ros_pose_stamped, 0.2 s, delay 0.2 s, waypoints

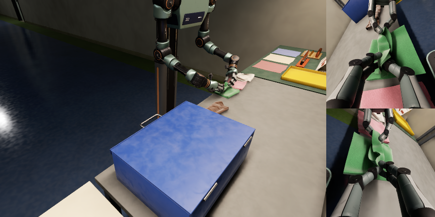R 410 -10 862, 33 81 -48, 82 0 57, 0, tips 0 -5 146, 12 2 147, -12 2 146. L 408 104 863, 34 -81 -48, -82 0 -57, 0, tips 0 7 146, 12 -4 146, -12 -4 148. Base. Camera 925 -1147 1458, -58 62 -54, 73 69 0
right_pose: {position: {x: 0.4098, y: -0.0098, z: 0.8621}, orientation: {x: -0.505, y: -0.698, z: -0.494, w: 0.118}}
right_gripper: {position: 0.0000}
right_thumb: {thumb_x: 0.0000, thumb_y: -0.0054, thumb_z: 0.1463}
right_index: {index_x: 0.0115, index_y: 0.0024, index_z: 0.1473}
right_middle: {middle_x: -0.0115, middle_y: 0.0023, middle_z: 0.1465}
left_pose: {position: {x: 0.4085, y: 0.1039, z: 0.8630}, orientation: {x: 0.503, y: -0.698, z: 0.496, w: 0.117}}
left_gripper: {position: 0.0000}
left_thumb: {thumb_x: 0.0000, thumb_y: 0.0074, thumb_z: 0.1457}
left_index: {index_x: 0.0115, index_y: -0.0040, index_z: 0.1465}
left_middle: {middle_x: -0.0115, middle_y: -0.0038, middle_z: 0.1478}
base: {forward: 0.0000, left: 0.0000, turn_left: 0.000}

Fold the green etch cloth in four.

right_pose: {position: {x: 0.4012, y: -0.0123, z: 0.8601}, orientation: {x: -0.495, y: -0.700, z: -0.503, w: 0.107}}
right_thumb: {thumb_x: 0.0000, thumb_y: 0.0264, thumb_z: 0.1244}
right_index: {index_x: 0.0115, index_y: -0.0232, index_z: 0.1317}
right_middle: {middle_x: -0.0115, middle_y: -0.0209, middle_z: 0.1324}
left_pose: {position: {x: 0.3986, y: 0.1056, z: 0.8590}, orientation: {x: 0.495, y: -0.701, z: 0.502, w: 0.107}}
left_thumb: {thumb_x: 0.0000, thumb_y: -0.0240, thumb_z: 0.1250}
left_index: {index_x: 0.0115, index_y: 0.0199, index_z: 0.1319}
left_middle: {middle_x: -0.0115, middle_y: 0.0236, middle_z: 0.1311}
base: {forward: 0.0000, left: -0.0001, turn_left: 0.000}
